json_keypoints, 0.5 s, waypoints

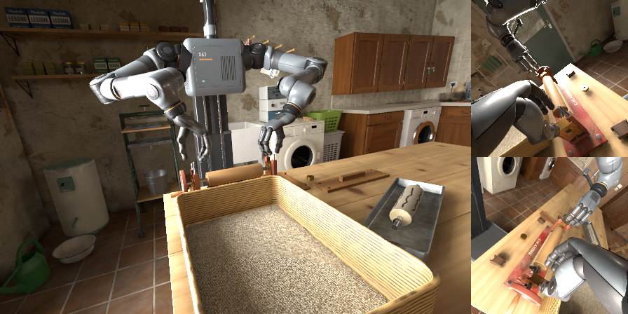R 486 -210 988, -2 -18 -98, 1 98 -18, 31, tips 17 23 124, 26 71 125, 6 71 125, -15 69 121. L 488 68 968, -1 -8 -100, -2 100 -8, 30, tips 16 -23 123, 26 -70 125, 6 -70 125, -15 -69 121. Base. Camera 1149 -296 1163, -91 31 -28, 34 94 -6
{"right": {"points": [488.2, -188.1, 1106.4, 485.4, -235.0, 993.1, 486.1, -184.7, 983.7], "thumb": [16.5, 23.2, 123.7], "index": [25.7, 70.7, 125.0], "middle": [5.6, 71.1, 125.0], "ring": [-14.6, 69.1, 121.2]}, "left": {"points": [488.9, 78.4, 1087.4, 487.7, 93.4, 965.7, 488.7, 43.2, 970.0], "thumb": [16.4, -23.2, 123.4], "index": [25.6, -69.9, 124.7], "middle": [5.6, -70.3, 124.9], "ring": [-14.5, -68.6, 121.0]}, "base": [0.0, 0.0, 0.000]}

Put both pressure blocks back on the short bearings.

{"right": {"points": [406.3, -183.4, 1064.3, 403.4, -232.2, 951.5, 404.2, -179.8, 941.4], "thumb": [16.6, 21.8, 123.7], "index": [26.3, 71.7, 125.0], "middle": [5.6, 71.9, 125.0], "ring": [-14.8, 71.3, 121.1]}, "left": {"points": [410.5, 98.4, 1118.9, 408.8, 114.5, 997.1, 409.9, 62.2, 1001.5], "thumb": [16.5, -21.8, 123.4], "index": [25.3, -70.5, 124.7], "middle": [5.6, -71.0, 124.9], "ring": [-14.9, -70.7, 121.0]}}
